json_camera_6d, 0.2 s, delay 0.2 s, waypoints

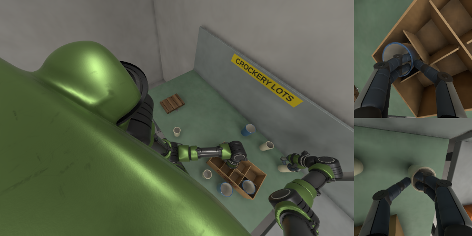R 727 310 778, 25 52 82, 64 54 -54, 7, tips 0 -13 146, 12 11 147, -12 12 147. L 336 259 800, 16 12 98, 3 99 -12, 4, tips 0 10 144, 12 -12 147, -12 -11 146. Base. Camera 921, 0 -48 -88
{"right": {"position": [0.727, 0.310, 0.778], "rotation": [0.722, -0.662, 0.201, 0.644, 0.538, -0.543], "gripper": 0.007, "thumb": [0.000, -0.013, 0.146], "index": [0.012, 0.011, 0.147], "middle": [-0.012, 0.012, 0.147]}, "left": {"position": [0.336, 0.259, 0.800], "rotation": [0.986, -0.046, -0.160, 0.026, 0.992, -0.124], "gripper": 0.004, "thumb": [0.000, 0.010, 0.144], "index": [0.012, -0.012, 0.147], "middle": [-0.012, -0.011, 0.146]}, "base": [0.000, 0.000, 0.000]}

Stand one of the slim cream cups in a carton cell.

{"right": {"position": [0.728, 0.310, 0.778], "rotation": [0.725, -0.659, 0.197, 0.641, 0.542, -0.544], "gripper": 0.000, "thumb": [0.000, -0.013, 0.146], "index": [0.012, 0.006, 0.147], "middle": [-0.012, 0.005, 0.146]}, "left": {"position": [0.336, 0.252, 0.787], "rotation": [0.986, -0.046, -0.160, 0.026, 0.992, -0.124], "gripper": 0.006, "thumb": [0.000, 0.011, 0.144], "index": [0.012, -0.012, 0.147], "middle": [-0.012, -0.012, 0.146]}, "base": [0.000, 0.000, 0.000]}
